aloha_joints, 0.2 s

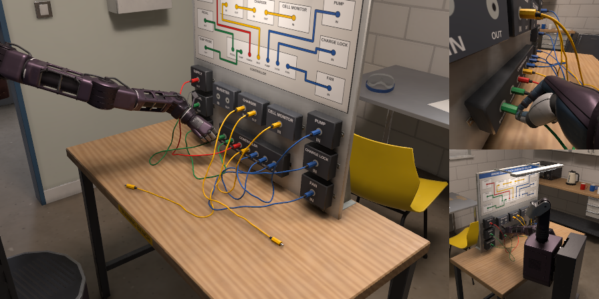R joints 58 53 -72 47 26 -56 140, 572 -585 903, 59 -19 -78, -31 -95 0, 0, tips 11 31 104, 14 45 106, 5 37 57, -8 33 52, -17 33 46. Torso joints 713. Base. Camera -531 -1479 1568, 71 55 -45, 61 -79 0
[1.014, 0.928, -1.261, 0.821, 0.459, -0.974, 2.444, 0.00, 0.011, 0.031, 0.104, 0.014, 0.045, 0.106, 0.005, 0.037, 0.057, -0.008, 0.033, 0.052, -0.017, 0.033, 0.046, 0.713, 0.000, 0.000, 0.000]

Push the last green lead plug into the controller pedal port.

[1.021, 0.908, -1.261, 0.790, 0.458, -0.954, 2.434, 0.00, 0.015, 0.050, 0.097, 0.018, 0.025, 0.097, 0.005, 0.037, 0.055, -0.008, 0.033, 0.049, -0.017, 0.033, 0.044, 0.713, 0.000, 0.000, 0.001]
